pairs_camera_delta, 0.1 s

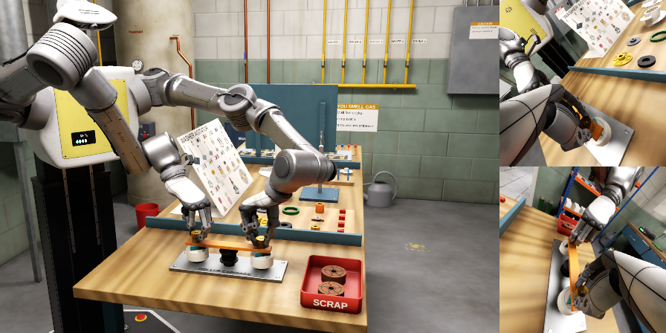R -135 169 1117, 1 96 28, 72 18 -67, 17, tips 16 34 133, 26 64 134, 7 69 135, -11 46 60. L 27 180 1071, 1 97 26, 76 16 -63, 14, tips 16 -35 133, 25 -71 135, 5 -60 133, -11 -47 60. Base. Camera 1324, -1 -96 -26

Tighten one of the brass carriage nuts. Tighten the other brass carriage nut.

R: position x=+1 y=-1 z=+2 rotation rx=-0.8 ry=+20.6 rz=+6.0 grip=-16 thumb thumb_x=+3 thumb_y=+34 thumb_z=-16 index index_x=-4 index_y=-15 index_z=-6 middle middle_x=-1 middle_y=-16 middle_z=-7 ring ring_x=+0 ring_y=+0 ring_z=+0 | L: position x=+4 y=-2 z=+6 rotation rx=+0.4 ry=+0.1 rz=-0.2 grip=-14 thumb thumb_x=+3 thumb_y=-27 thumb_z=-11 index index_x=-2 index_y=+10 index_z=-3 middle middle_x=+1 middle_y=+7 middle_z=-5 ring ring_x=+0 ring_y=+0 ring_z=+0 | base forward=+0 left=+0 turn_left=+0.0
